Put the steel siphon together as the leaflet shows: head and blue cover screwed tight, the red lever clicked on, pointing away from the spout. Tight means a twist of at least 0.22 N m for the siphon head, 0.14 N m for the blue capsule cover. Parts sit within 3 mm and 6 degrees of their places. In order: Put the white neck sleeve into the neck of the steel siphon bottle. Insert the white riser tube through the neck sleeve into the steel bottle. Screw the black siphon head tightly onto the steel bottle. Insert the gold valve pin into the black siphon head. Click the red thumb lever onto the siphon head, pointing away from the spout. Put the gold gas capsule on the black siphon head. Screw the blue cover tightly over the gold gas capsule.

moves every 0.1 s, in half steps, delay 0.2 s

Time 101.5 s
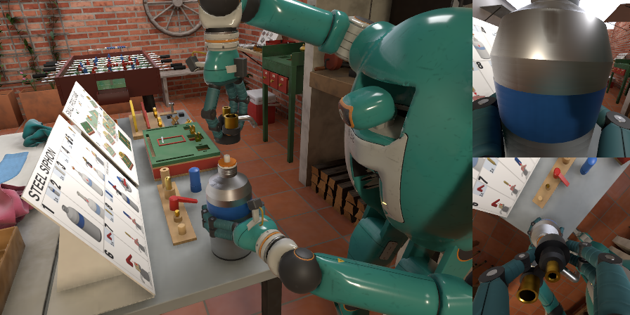C526 R493552394500600501546499589042t500471645i512529646m488530646e502498467 L489601398444501583583500556073t500546645i512455646m488455646e595602336

R500508500
hold
hold
R498500500
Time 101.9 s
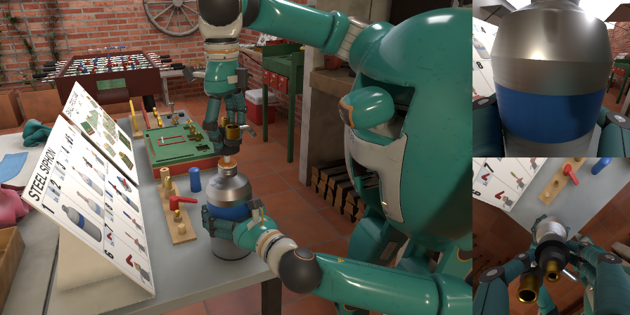C526 R493555393500600500544500590042t500471645i512529646m488530646e502499467 L489601398444501583583500556073t500546645i512455646m488455646e595602336

hold
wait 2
R500508500500498498500
R498516498498494494500
R498520498498482496500
